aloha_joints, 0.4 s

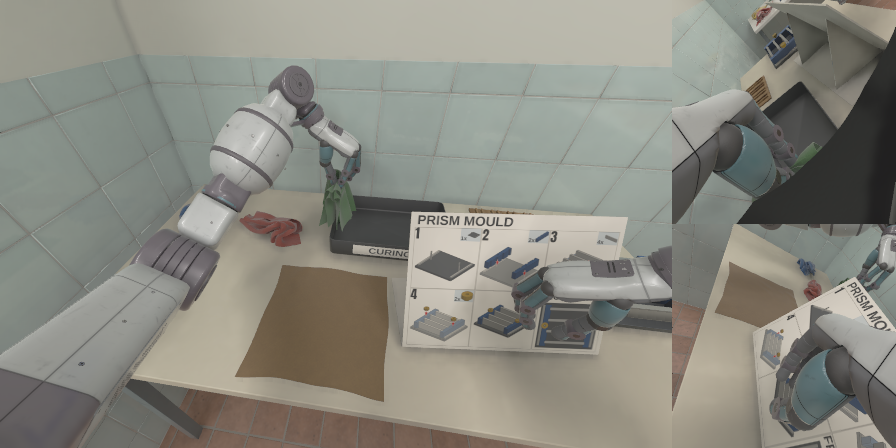R joints 142 92 -122 130 105 -54 -32, 483 -330 161, 0 1 -100, 44 90 0, 24, tips 22 36 153, 30 80 154, 6 81 154. L joints 86 15 -29 72 71 -99 -58, 848 59 211, 11 0 -99, 5 100 0, 0, tips 21 -41 154, 35 -60 154, 6 -64 155. Torso joints 460. Base. Head 6 40. Camera 211 8 588, 76 7 -64, 10 -100 0
[1.504, 0.267, -0.506, 1.264, 1.236, -1.729, -1.011, 0.00, 0.021, -0.041, 0.154, 0.035, -0.060, 0.154, 0.006, -0.064, 0.155, 2.478, 1.611, -2.131, 2.276, 1.831, -0.940, -0.560, 0.20, 0.022, 0.036, 0.153, 0.030, 0.080, 0.154, 0.006, 0.081, 0.154, 0.460, 0.000, 0.000, 0.000, 0.098, 0.699]

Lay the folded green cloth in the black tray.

[1.545, 0.211, -0.557, 1.142, 1.228, -1.672, -1.031, 0.00, 0.025, -0.072, 0.143, 0.028, -0.045, 0.146, 0.007, -0.055, 0.149, 2.479, 1.612, -2.130, 2.276, 1.832, -0.940, -0.560, 0.20, 0.022, 0.036, 0.153, 0.030, 0.080, 0.154, 0.006, 0.081, 0.155, 0.460, 0.000, 0.000, 0.000, 0.098, 0.700]
